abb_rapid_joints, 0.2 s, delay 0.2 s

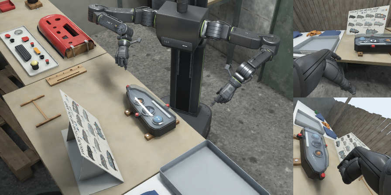R joints 110 62 -98 131 56 -60 69, 501 -147 181, 29 15 -95, 92 22 31, 0, tips 18 37 67, 15 38 104, 5 37 62, -8 33 55, -19 33 51. L joints 129 90 -127 109 108 -46 23, 483 342 119, 0 -55 -84, -100 1 0, 60, tips 13 11 103, 13 -87 104, 5 -37 62, -8 -33 56, -18 -32 50. Torso joints 629. Base. Camera 1797 596 1311, -67 -32 -67, -41 91 -3
T_ROB_R: MoveAbsJ [110.1,62.3,-97.7,131.4,55.7,-59.6,69.1], vmax, fine, tool0;
T_ROB_R: g_MoveTo 0.0;
T_ROB_R: Set_thumb [17.8,36.9,67.5];
T_ROB_R: Set_index [15.0,38.1,103.9];
T_ROB_R: Set_middle [5.2,36.9,62.1];
T_ROB_R: Set_ring [-8.2,33.5,55.2];
T_ROB_R: Set_little [-18.9,32.7,50.6];
T_ROB_L: MoveAbsJ [129.1,90.0,-127.1,109.2,108.4,-46.3,23.3], vmax, fine, tool0;
T_ROB_L: g_MoveTo 60.0;
T_ROB_L: Set_thumb [12.9,10.6,103.2];
T_ROB_L: Set_index [12.8,-87.4,104.4];
T_ROB_L: Set_middle [5.1,-36.6,62.4];
T_ROB_L: Set_ring [-8.4,-33.3,55.7];
T_ROB_L: Set_little [-18.2,-32.5,49.7];
Set_torso [629.1];
Set_base [0.0,0.0,0.0];

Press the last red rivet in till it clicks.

T_ROB_R: MoveAbsJ [115.1,75.0,-94.0,138.9,66.3,-61.9,60.5], vmax, fine, tool0;
T_ROB_R: Set_thumb [18.6,37.8,68.0];
T_ROB_R: Set_index [14.5,39.8,104.4];
T_ROB_R: Set_middle [5.2,36.9,62.0];
T_ROB_R: Set_ring [-8.3,33.2,55.6];
T_ROB_R: Set_little [-18.8,32.6,50.7];
T_ROB_L: MoveAbsJ [129.1,89.9,-127.1,109.0,108.5,-46.2,23.2], vmax, fine, tool0;
T_ROB_L: Set_thumb [13.2,10.6,103.2];
T_ROB_L: Set_index [12.8,-88.7,104.2];
T_ROB_L: Set_middle [5.1,-36.6,62.3];
T_ROB_L: Set_ring [-8.5,-33.6,56.4];
T_ROB_L: Set_little [-18.0,-32.5,49.6];
Set_base [0.0,0.1,0.0];
